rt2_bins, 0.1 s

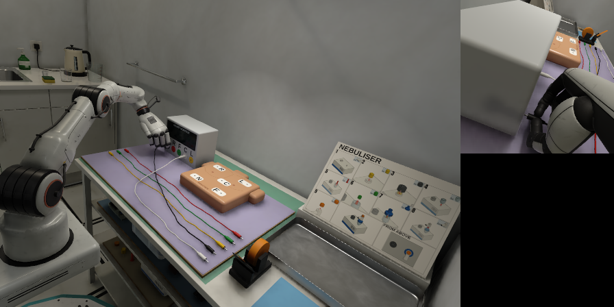R 717 312 848, 31 -2 -95, -9 -100 0, 0, tips 24 53 155, 26 78 157, 10 64 89, -15 61 79, -31 60 72. Base. Camera -98 -721 1424, 74 54 -39, 64 -75 16

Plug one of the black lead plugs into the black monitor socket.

0 129 128 128 128 128 128 255 128 130 127 129 126 127 128 128 128 128 128 128 128 128 128 128 128 128
